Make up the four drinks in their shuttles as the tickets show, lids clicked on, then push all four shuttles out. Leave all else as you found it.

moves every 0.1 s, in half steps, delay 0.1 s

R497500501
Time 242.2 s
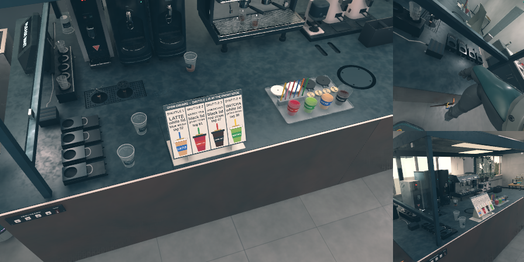C550 R199804536500600500600500494096t515488623i521606624m504606625r487607622l472604602e159776458

B501499500
B502495501
B504490501
B506484502
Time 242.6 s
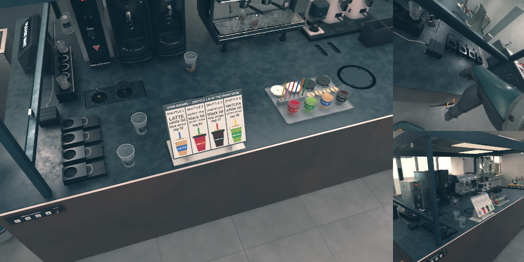C550 R199804536500600500600500494096t515488623i521606624m504606625r487607622l472604602e160776458

B508479502
B510475503
B512471504
B514466504
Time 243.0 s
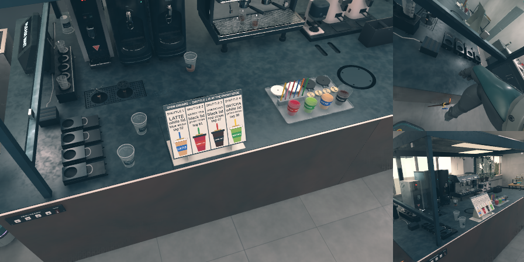C550 R203804525500600500600500495096t515488623i521606624m504606625r487607622l472604602e164776446

B515461505
B517458505
B519454506
B520451506
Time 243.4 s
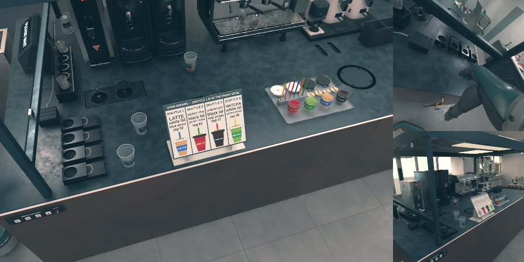C550 R209804508500600500600500496096t515488623i521606624m504606625r487607622l472604602e172776429

R499500502 B521448506
B522445506
B523442507
B524440508
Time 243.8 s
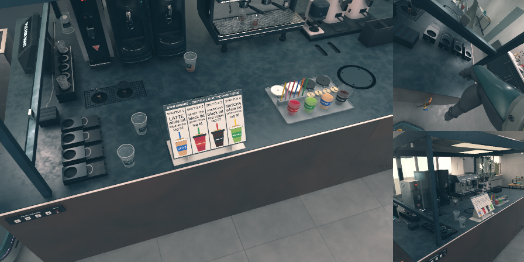C550 R217804489500600500600500498096t515488623i521606624m504606625r487607622l472604602e179776412

B525439508
B525438507
B526437507
B526436508
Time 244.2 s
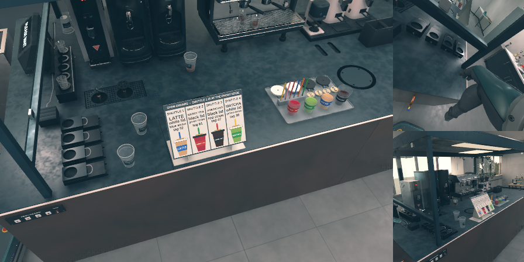C550 R227804464500600500600500500096t515488623i521606624m504606625r487607622l472604602e191776387

B526435508
B526436508
B526437508
B525438508
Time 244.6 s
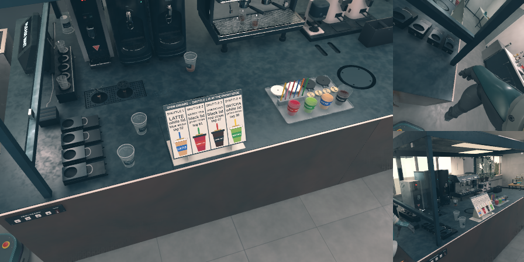C550 R239804435500600500600500503096t515488623i521606624m504606625r487607622l472604602e207776354

B524439507
B524441507
B523443507
B522446507
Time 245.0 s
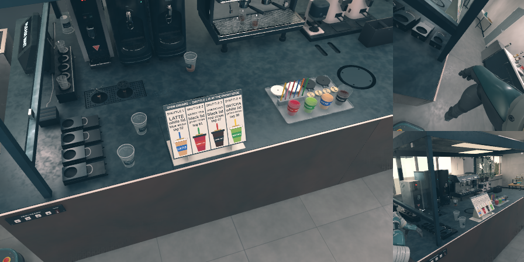C550 R249804414500600500600500505096t515488623i521606624m504606625r487607622l472604602e217776335

B521449506
B519452506
B518455505
B516459505
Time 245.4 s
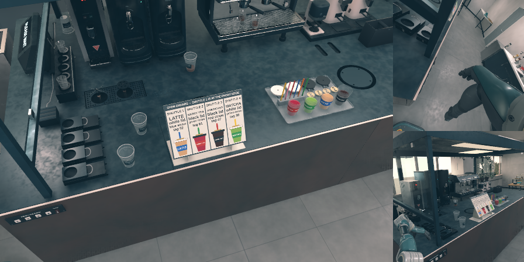C550 R259804393500600500600500507096t515488623i521606624m504606625r487607622l472604602e231776310

B515463504
B513468504
B511472504
B509477503
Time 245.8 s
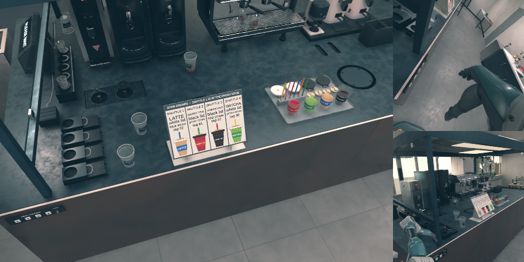C550 R266804380500600500600500508096t515488623i521606624m504606625r487607622l472604602e238776297

B507481502
B506486501
B504492501
B502497501
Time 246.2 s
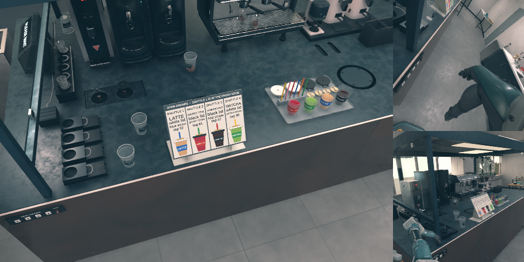C550 R269804374500600500600500509096t515488623i521606624m504606625r487607622l472604602e241776291

B501499501
B503498502
B507496503
R501500498 B510494504
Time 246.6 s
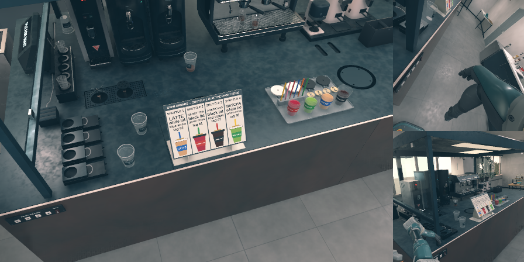C550 R269804374500600500600500509096t515488623i521606624m504606625r487607622l472604602e242776291

B513492506
B516491507
B519489508
B522488509
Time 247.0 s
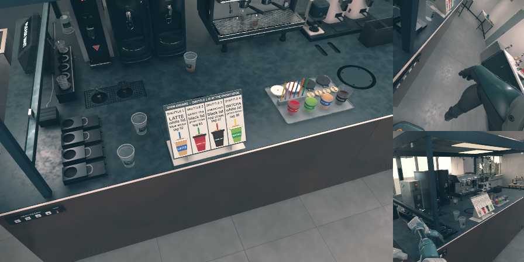C550 R275804373500600500599500511096t515488623i521606624m504606625r487607622l472604602e249776289

B524486511
B527485512
B529483514
B532482515
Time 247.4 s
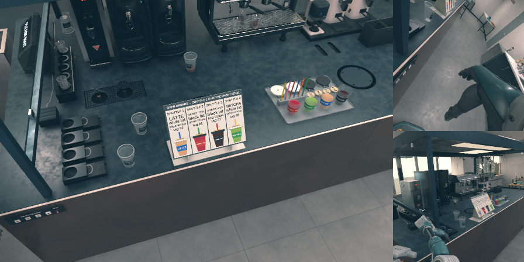C550 R286804371500600500599500514096t515488623i521606624m504606625r487607622l472604602e261776287

B535481516
B538479516
B540478517
B542477519
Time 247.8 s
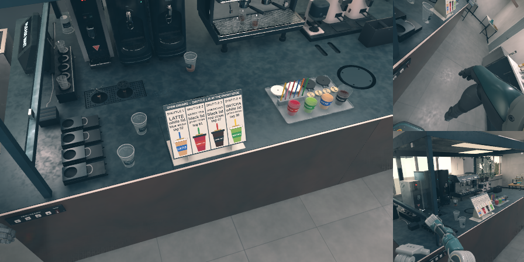C550 R300804369500600500598500519096t515488623i521606624m504606625r487607622l472604602e279776284

B544476520
B546474521
B549473522
B551472523
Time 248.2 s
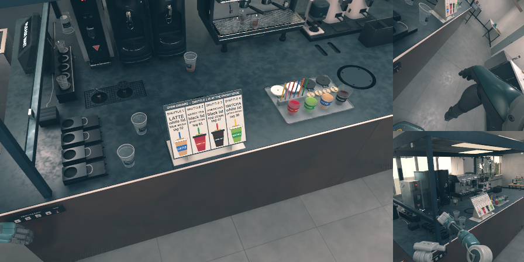C550 R319804368500600500597500525096t515488623i521606624m504606625r487607622l472604602e303776282

B553471523
B554470524
B556470525
B557469525
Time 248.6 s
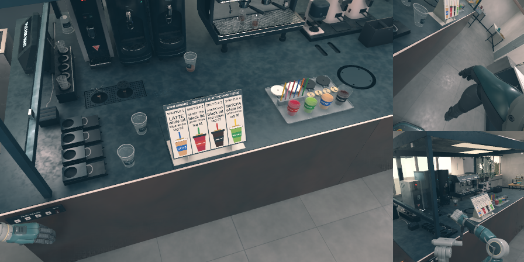C550 R341804368500600500595500532096t515488623i521606624m504606625r487607622l472604602e331776280

B559468526
B560467527
B561467527
B562466527
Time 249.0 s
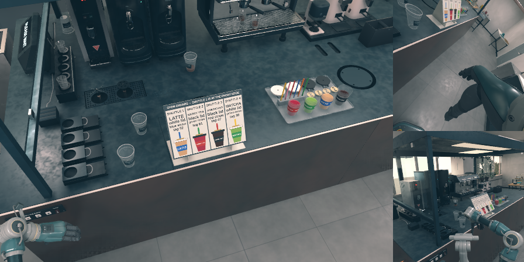C550 R366804369500600500592500540096t515488623i521606624m504606625r487607622l472604602e362776282

B563466528
B564465529
B564465529
B565465529
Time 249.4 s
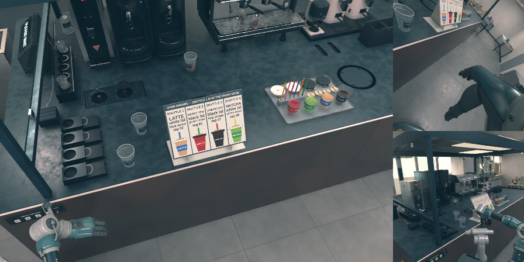C550 R391804373500600500588500547096t515488623i521606624m504606625r487607622l472604602e395776286

B565465529
B566465529
B566465529
B566464529
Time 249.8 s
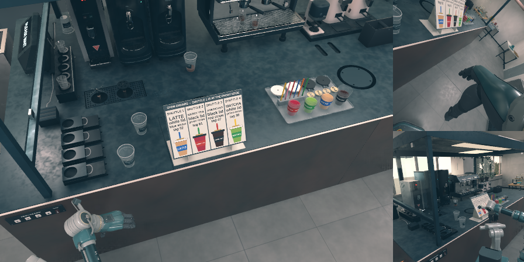C550 R417804380500600500584500555096t515488623i521606624m504606625r487607622l472604602e428776293

B565464529
B564465529
B564465528
B564465528
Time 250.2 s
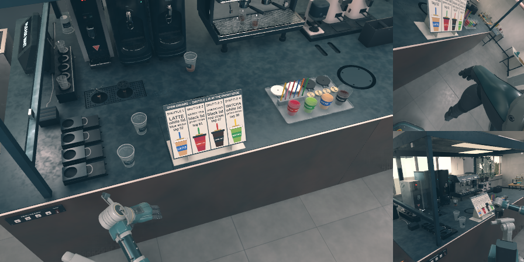C550 R443804389500600500578500562096t515488623i521606624m504606625r487607622l472604602e462776303

B563466528
B562467528
B561467527
B560467527
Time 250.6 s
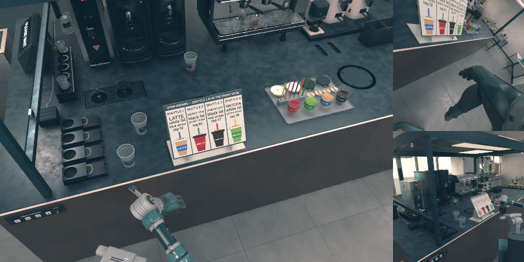C550 R469804401500600500572500569096t515488623i521606624m504606625r487607622l472604602e500776319

B559468526
B557469525
B555470524
B554470524
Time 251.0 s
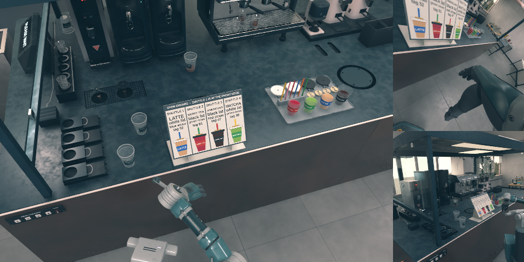C550 R488804411500600500567500574096t515488623i521606624m504606625r487607622l472604602e521776329

B552471524
B550472523
B548474521
B547475520
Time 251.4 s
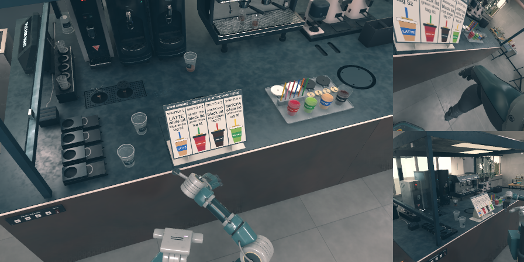C550 R506804422500600500562500578096t515488623i521606624m504606625r487607622l472604602e545776344

B545476520
B542476519
B539478518
B537479516
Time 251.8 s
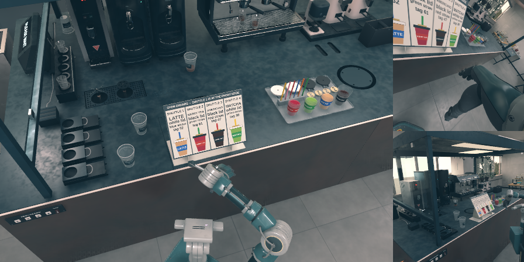C550 R520804433500600500557500582096t515488623i521606624m504606625r487607622l472604602e564776358

B534481515
B532482514
B529484513
B527485512
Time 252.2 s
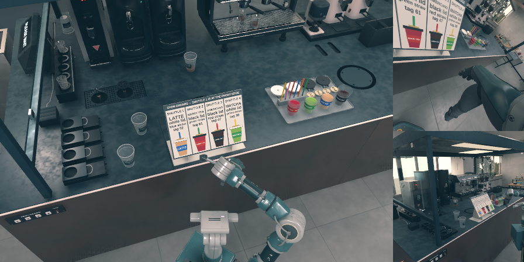C550 R531804442500600500553500584096t515488623i521606624m504606625r487607622l472604602e579776369

B524487511
B521488510
B518490508
B515491507
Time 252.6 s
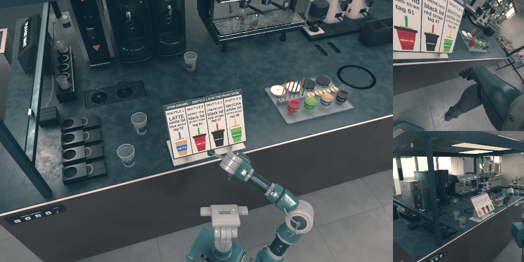C550 R539804449500600500551500586096t515488623i521606624m504606625r487607622l472604602e591776379

B512493506
B509494504
B507496503
hold
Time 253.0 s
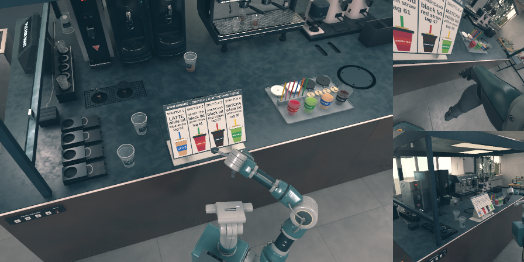C550 R542804452500600500549500587096t515488623i521606624m504606625r487607622l472604602e594776382

hold
hold
hold
hold
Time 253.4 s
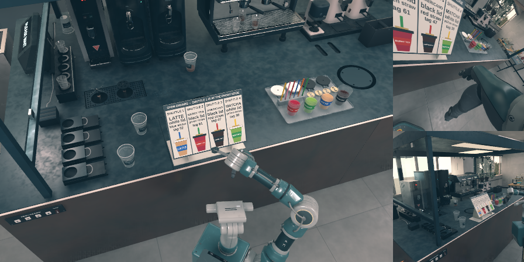C550 R542804452500600500549500587096t515488623i521606624m504606625r487607622l472604602e595776383

hold
R496494499
R496484499e500486500
R496474499e502472501
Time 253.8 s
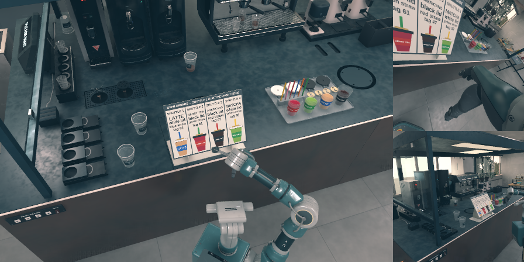C550 R542803452500600500549500587096t515488623i521606624m504606625r487607622l472604602e595776383

R496466499e502462501
R496456499e499460502
R496446499e496458501
R498452499e497458501
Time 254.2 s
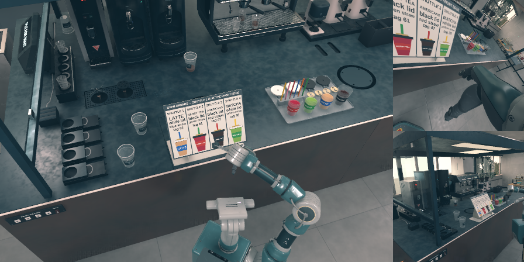C550 R542794452500600500549500587096t515488623i521606624m504606625r487607622l472604602e595769383

R498456499e500458500
R498458499e500458500
R496460499e502460501
R496460499e501460503
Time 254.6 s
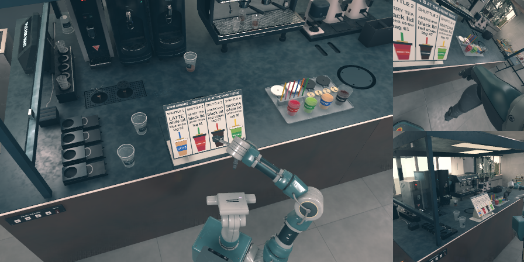C550 R542784452500600500549500587096t515488623i521606624m504606625r487607622l472604602e594759382

R496458501e499460502
R496460499e500460500
R496460499e500460500
R498458499e500460500
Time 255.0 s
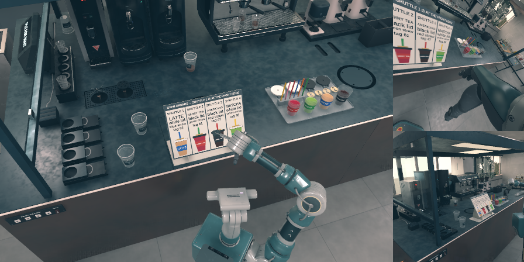C550 R542775452500600500549500587096t515488623i521606624m504606625r487607622l472604602e594751383

R496462499e502460501
R496460499e502460501
R496460499e502460501
R496460499e500460500
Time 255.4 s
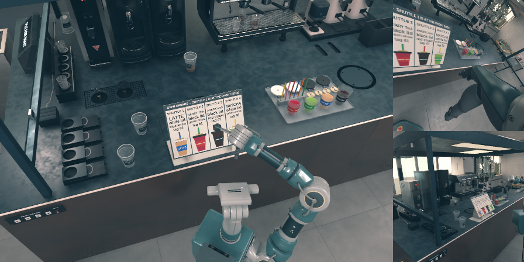C550 R542766452500600500549500587096t515488623i521606624m504606625r487607622l472604602e595742382

R496460499e500460500
R498460499e499460502
R498460499e501460503
R496466499e504460501
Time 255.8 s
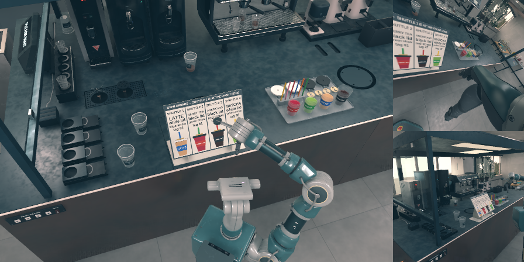C550 R542757452500600500549500587096t515488623i521606624m504606625r487607622l472604602e595731382

R496476499e504466501
hold
hold
R496498501
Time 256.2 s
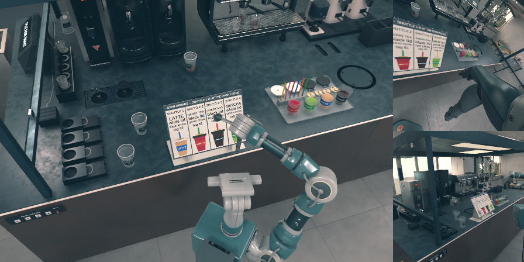C550 R542754452500600500549500587096t515488623i521606624m504606625r487607622l472604602e595726383

hold
hold
hold
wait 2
R496500499e504492501
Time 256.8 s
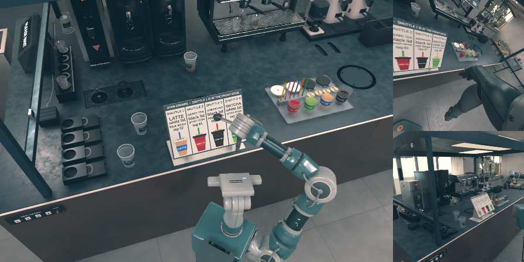C550 R542754452500600500549500587096t515488623i521606624m504606625r487607622l472604602e595726383

Re508486503
Re508484503
Re508484503
Re508480503
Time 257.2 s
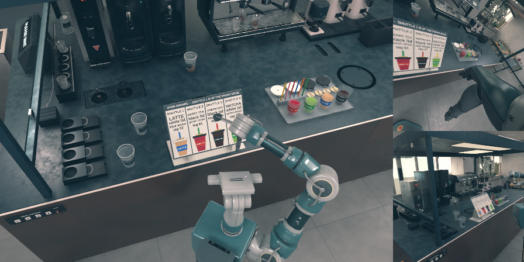C550 R542754452500600500549500587096t515488623i521606624m504606625r487607622l472604602e596724383

R498502499e509478503
Re511474506
Re511472506
Re509470505
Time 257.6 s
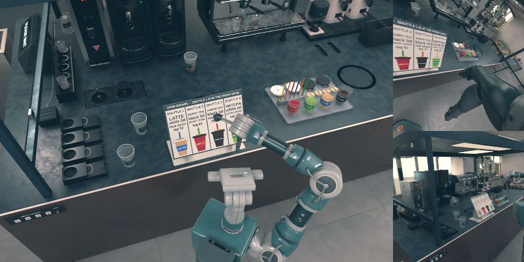C550 R542754452500600500549500587096t515488623i521606624m504606625r487607622l472604602e598717384

Re508468507
Re508466507
Re507466509
R496500501e507468509
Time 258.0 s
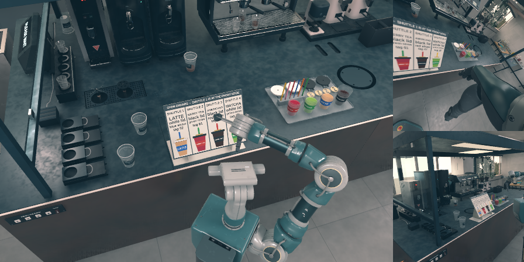C550 R542754452500600500549500587096t515488623i521606624m504606625r487607622l472604602e600710385

Re507468511
Re507468511
Re505466510
Re505466510
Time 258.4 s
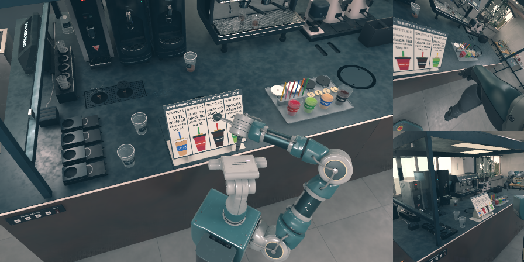C550 R542754452500600500549500587096t515488623i521606624m504606625r487607622l472604602e601705387

Re505466510
Re504468512
Re502468511
R498498499e502468511
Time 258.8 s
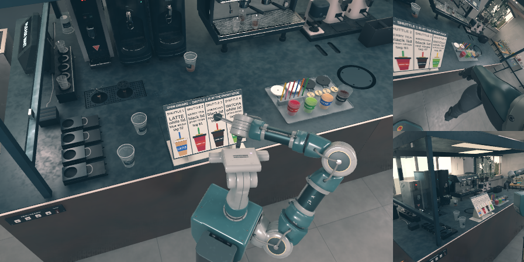C550 R542754452500600500549500587096t515488623i521606624m504606625r487607622l472604602e602695389

Re502468513
Re501468515
R496500501e500474513
Re499480510
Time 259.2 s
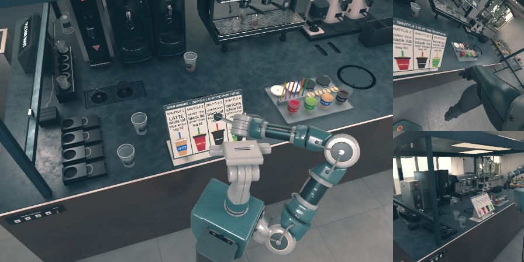C550 R542754452500600500549500587096t515488623i521606624m504606625r487607622l472604602e602689392

Re499484508
Re500486506
hold
R496498499e501494504
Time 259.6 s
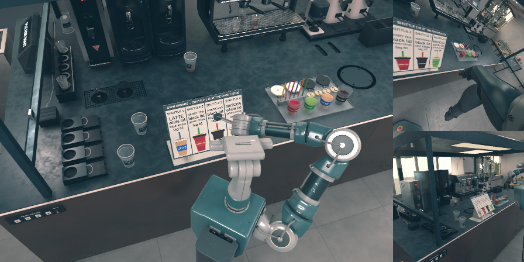C550 R542754452500600500549500587096t515488623i521606624m504606625r487607622l472604602e602686393

hold
hold
hold
hold
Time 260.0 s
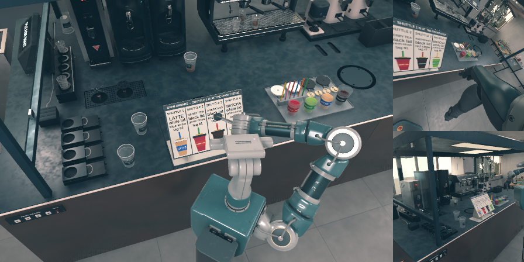C550 R542754452500600500549500587096t515488623i521606624m504606625r487607622l472604602e602685394

hold
Rr500499500
Ri501500500m501500500r500482501l500495503
Ri502500500r501452490l503467506
Rm502500500r502437461l507440489
Ri502500500r502455449l507442460
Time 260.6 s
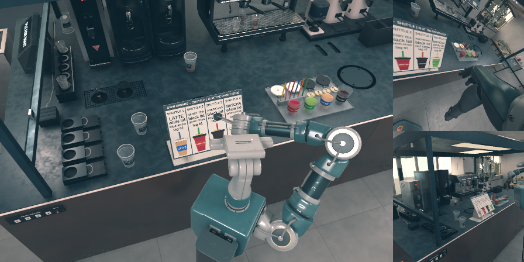C550 R542754452500600500549500587096t515488623i523605624m505606625r488559611l476570608e602685394

Rr502481459l502469454
Rr501497482l501494468
Rr500500496l501501491
Rr500500495l501500496
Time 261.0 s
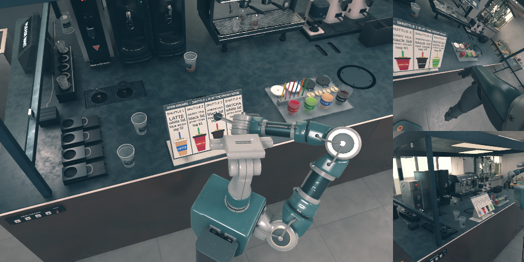C550 R542754452500600500549500587096t515488623i524605624m506606625r490540570l478539562e602685394

B503497503
Rr500500497l500500498 B508491510
R500500500 B514484518
B521478525
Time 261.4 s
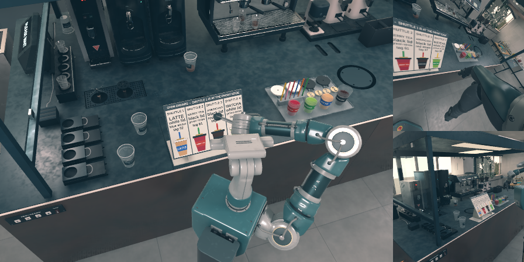C550 R542754453500600500547500588096t515488623i524605624m506606625r490540566l479539560e604685395

B527472532
B533467538
B537463544
B541459549
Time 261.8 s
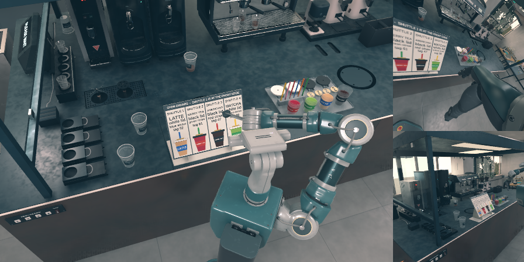C550 R552754461500600500536500593096t515488623i524605624m506606625r490540566l479539560e619685412

B544456553
B547453555
B548452557
B549451558
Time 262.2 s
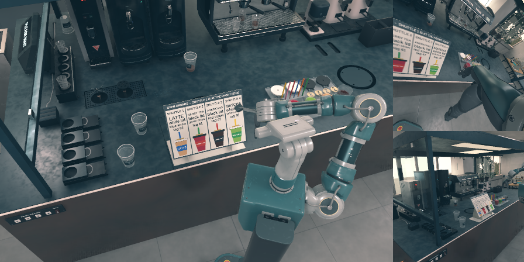C550 R560754472500600500523500597096t515488623i524605624m506606625r490540566l479539560e632685430

B549451558
B549452557
B547455555
B543457551
